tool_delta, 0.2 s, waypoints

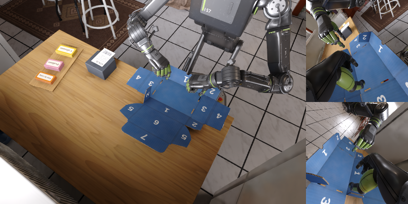R 41 780 625, 6 99 -14, 80 -14 -59, 30, tips 15 16 124, 15 78 126, 6 43 74, -10 40 66, -21 40 59. L 195 811 554, -8 100 -2, 87 6 -48, 29, tips 15 -17 124, 16 -77 125, 6 -44 74, -10 -41 65, -22 -39 59. Base. Camera 918, 0 85 52, 100 0 0

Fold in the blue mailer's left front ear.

R514524515511500491499t500500500i500500500m500500499r499500499l500500500 L500530486508502488483t501484497i501517497m500500498r500500498l500500499 B500500500
